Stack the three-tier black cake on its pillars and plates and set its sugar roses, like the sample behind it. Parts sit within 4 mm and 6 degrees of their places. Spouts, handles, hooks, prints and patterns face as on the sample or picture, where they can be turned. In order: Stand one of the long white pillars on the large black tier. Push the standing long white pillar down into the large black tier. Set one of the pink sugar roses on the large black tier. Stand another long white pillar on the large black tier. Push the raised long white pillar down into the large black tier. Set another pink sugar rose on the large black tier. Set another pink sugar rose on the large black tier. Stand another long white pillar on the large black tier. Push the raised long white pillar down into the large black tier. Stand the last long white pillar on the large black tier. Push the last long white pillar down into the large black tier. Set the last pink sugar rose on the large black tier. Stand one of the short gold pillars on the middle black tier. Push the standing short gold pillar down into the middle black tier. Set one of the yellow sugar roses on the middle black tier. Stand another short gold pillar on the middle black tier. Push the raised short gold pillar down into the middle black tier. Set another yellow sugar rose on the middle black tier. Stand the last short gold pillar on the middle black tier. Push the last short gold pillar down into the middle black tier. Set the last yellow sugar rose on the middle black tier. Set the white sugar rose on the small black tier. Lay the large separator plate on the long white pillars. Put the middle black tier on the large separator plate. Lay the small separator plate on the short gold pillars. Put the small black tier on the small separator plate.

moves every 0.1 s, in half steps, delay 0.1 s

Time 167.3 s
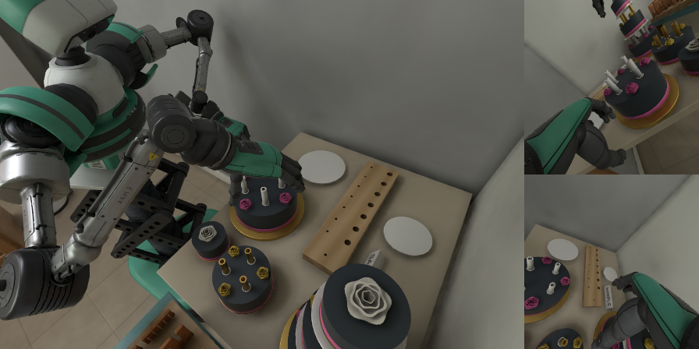C546 R492596326500600500593500536096t515488623i521606624m504606625r487607622l472604602e407594287 L469649414530594484426534558057t515489624i524417625m507418625r490460566l479461559e434578515

L552544557487506463500
L554546559487506463500
L556548559489508463500
L558548561489508465500e492530497
L558546559489508469500
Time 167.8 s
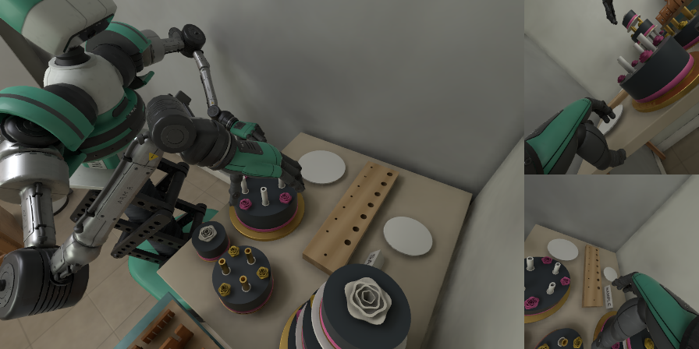C546 R492595326500600500593500536096t515488623i521606624m504606625r487607622l472604602e407594287 L484660428556578471444561556057t515489624i524417625m507418625r490460566l479461559e420590522

L546534546492506477500
L531524531495504486500
L515510515497502492500
hold
hold
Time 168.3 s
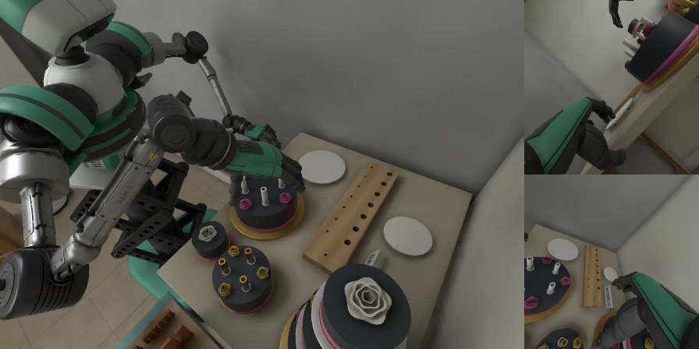C546 R492596326500600500593500536096t515488623i521606624m504606625r487607622l472604602e407594287 L495667438567565464458573554057t515489624i524417625m507418625r490460566l479461559e422594520

hold
hold
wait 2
Lt504498501i500496500m500499500
Lt528484499i501484498m500488502r500500505l500500501
L500500500t550460487i502459488m499463499r498490535l499500514
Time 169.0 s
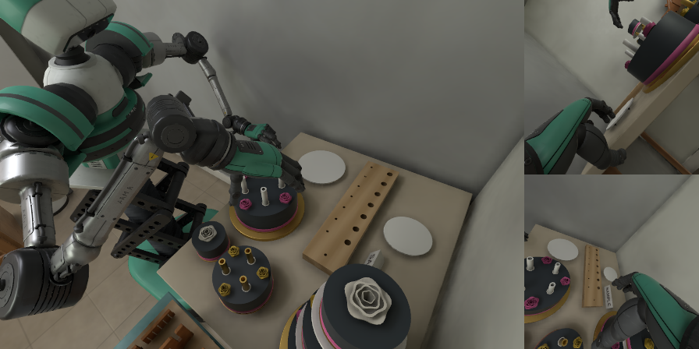C546 R492595326500600500593500536096t515488623i521606624m504606625r487607622l472604602e407594287 L495667438568564464459574554057t518488625i524415625m507417625r490460566l479461559e422595520

Lt550438469i502453481m498443487r493448554l492479540
Lt522429456i501460476m498449481r493404531l483437538
Lt492441460i501478483m498470483r495410502l478418510
Lt484467477i500490490r498443478l486437487
Lt486486491i500496495m500492492
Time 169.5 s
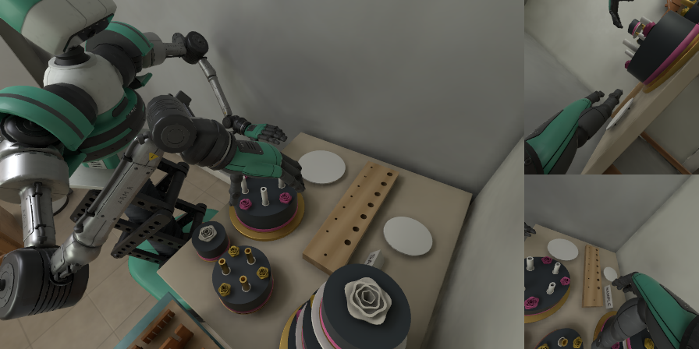C546 R492596326500600500593500536096t515488623i521606624m504606625r487607622l472604602e407594287 L495667438568564464459574554032t566404578i527359600m504353609r483368609l460392598e422595520

Lt493496499r499493492l502493493
Rt505503501i500503499 Lr500497496l501497497
Rt534524502i501513494m500508499r500503499
Rt557554489i503522488m500522494r499512496l498504497 Lt501501500r500499499
Rt553580469i505532477m500535486r497525488l494507495 Lt501500500
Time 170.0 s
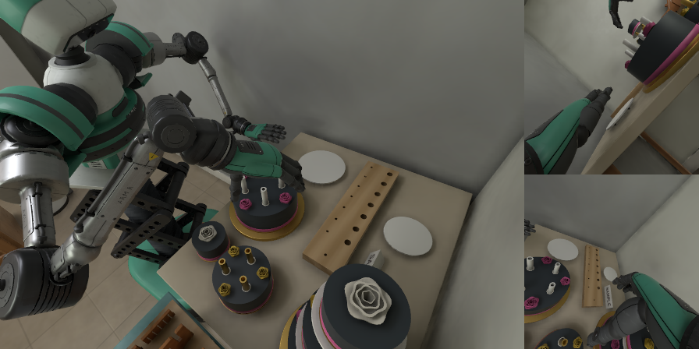C546 R492596326500600500593500536096t535499625i522613621m504611625r487608621l472604602e407594287 L495667438568564464459574554029t556396575i526357597m505347603r482355597l460377585e422595520

Rt516589453i505526479m500532484r496528483l491513489 Lt500500499
Rt486568460i503516485m500522486l490516486 Lt499499500
Ri501505494m501513489r498510492l493511489
Rt487513492i500503496r499508492l496506493
Rt493504499m500504496r499506493l499503496
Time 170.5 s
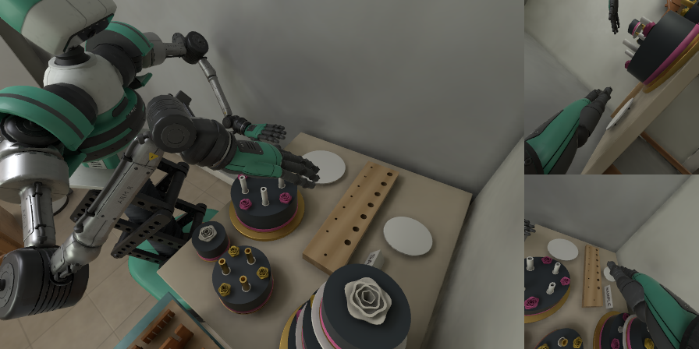C546 R492595326500600500593500536029t560601575i526640602m504651605r483639603l461618591e407594287 L495667438568564464459574554029t556396574i526357597m505347602r482355597l460377585e422595520

R505504508502502502500l500502498 L504496500498498504500
R512512521506508503500l499505494 L512492497493494509500
R519522534511516507500t499501500l499504495 L522486494487490515500
R526530544515522509500 L527484491484486522500
R529532548517524510500 L529480489482484528500
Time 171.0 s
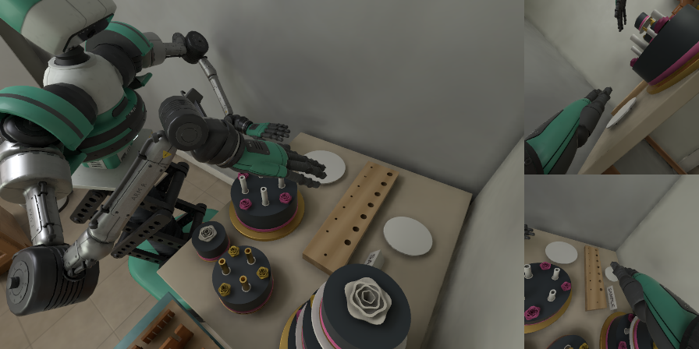C546 R494599331497600505596501529028t556604575i526640601m504654602r482644597l461621588e409596288 L498666437564567463451573547029t555396574i526357597m505347602r482355597l460377585e423594520

R529530548519526510500t498501500r500500501 L527480489481482530500
R526528546519526510500t500500499 L525480490479482528500
R526528544521528510500 L523482492479482528500
R526530542521528512500t501500500 L523484492479484528500e514486495
R524528540519528512500 L524484494481482528500
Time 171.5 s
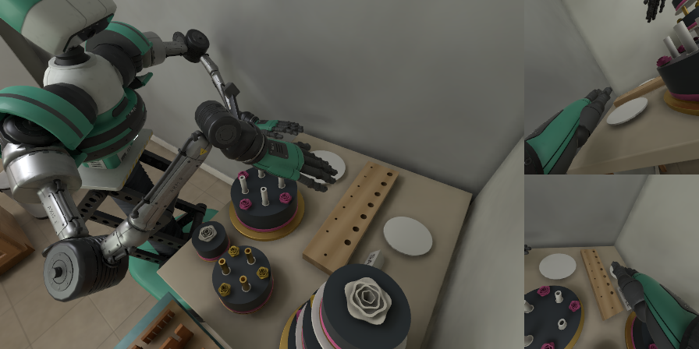C546 R501606344491597524599508507028t555604574i526640601m504654602r482645598l461621588e417601295 L504662435551575459427563526029t555396574i526357597m505347602r482355597l460377585e424593519

R524526538519526512500 L524484494481482528500
R522526538519526510500r500500499 L522486494481482530500
R519526536519528510500 L524484494481482528500
R519526536519528512500 L522486494481482528500
R521526534521528512500r500501500 L522486494479482528500
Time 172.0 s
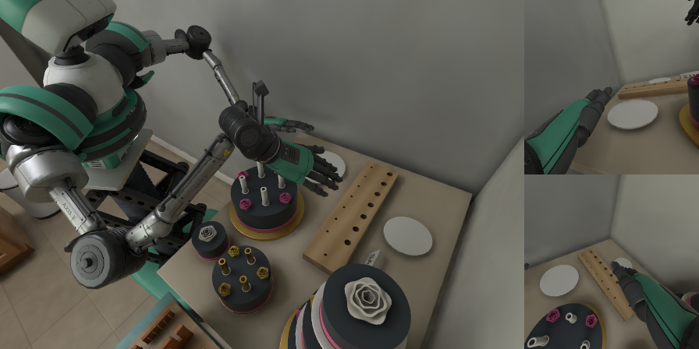C546 R506612353488591540598518488028t556604574i526640601m504654602r482644598l461621588e421606302 L509659433539579453412547506029t555396574i526357597m505347602r482355597l460377585e428589517

R521526536521528510500 L522486494479482530500
R519524536519528510500 L522486494481484530500
R517524535519526512500 L520486494481484528500e523472486
R517524535519526512500 L520486496481482528500
R519526534519528512500 L520488494479482528500
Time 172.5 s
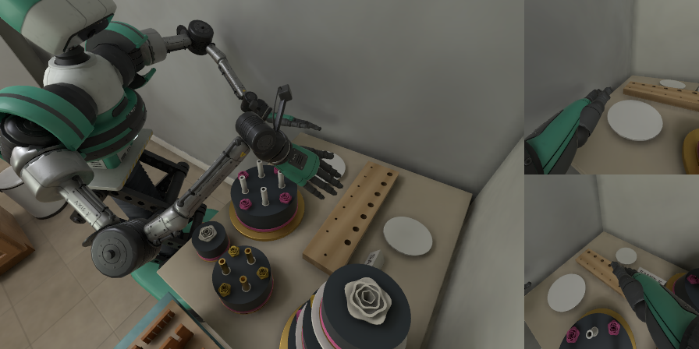C546 R512619364491579560588534468028t556604574i526640601m504654602r482645597l461621588e425610309 L514655431525578442403519484029t555396574i526357597m505347602r482355597l460377585e432584515

R519524536519528510500 L522488496481482528500
R517526537519528510500 L522488496481482530500
R517524537519528510500 L522486494481482530500
R517526535521528512500 L520486494479482528500
R519526536521526512500 L520488496481482528500
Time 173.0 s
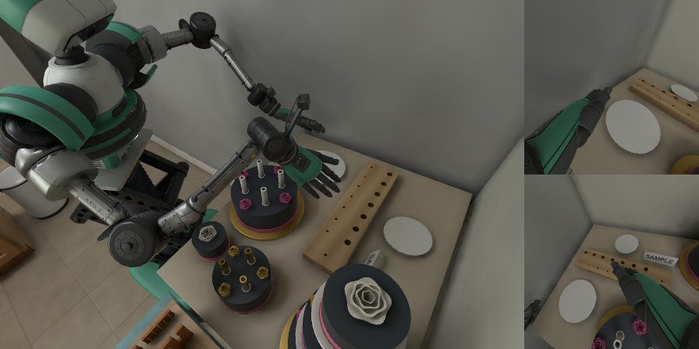C546 R517625374501568574574549454028t556604574i526640601m504654602r482645598l461621588e427615316 L519652429515572432406490468029t555396574i526357597m505347602r482355597l460377585e438577510

R520526538519526512500 L520490494481484530500e520478478
R520526540519528510500 L522488494481484530500e516486480
R520528540519528512500 L522488496479482528500e511498487
R520526542519528510500 L522484494479482528500e509498487
R518530545519528512500 L520490494479482530500
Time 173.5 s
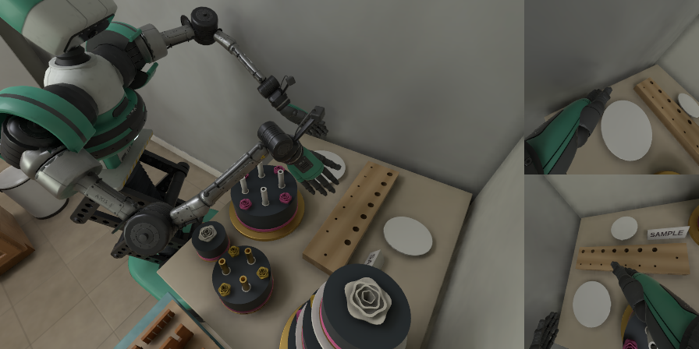C546 R523631384513554583556565449028t556604574i526640601m504654602r482645598l461621588e428620325 L524649427509561422418460459029t555396574i526357597m505347602r482355597l460377585e442573506

R520532546519528512500 L522488494479482530500
R523532548519528512500 L522488494481482528500
R525532550519526510500e509504531 L524488494481482528500
R523532550517524508500e514492519 L523486492479482530500
R520528544515522509500e515486509 L523488492479484530500
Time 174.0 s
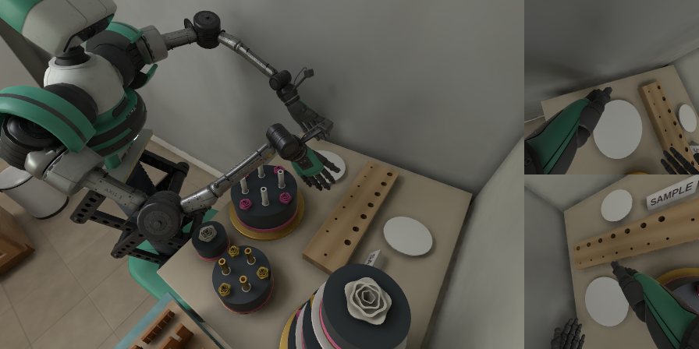C546 R529639396528542586537579450028t556604574i526640601m504654602r482645598l461621588e430622335 L530646425507549413438434458029t555396574i526357597m505347602r482355597l460377585e445575502

R517520537513516507500e513488511 L525484492480484526500
R512514523506510503500e509494511 L523488492484486522500
R505506510502504502500 L520488494488488517500
L512490495493494511500
L504496498
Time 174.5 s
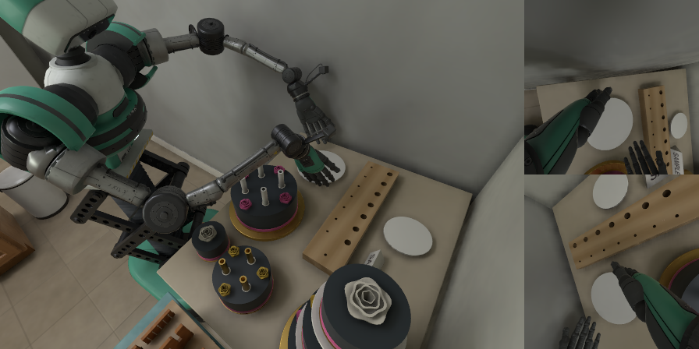C546 R533643403535537586528584453028t556604574i526640601m504654602r482645598l461621588e433620338 L536642423509537408459417463029t555396574i526357597m505347602r482355597l460377585e448579497

hold
hold
R500500500
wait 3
R495514509 L493514493
R492528517 L489528485
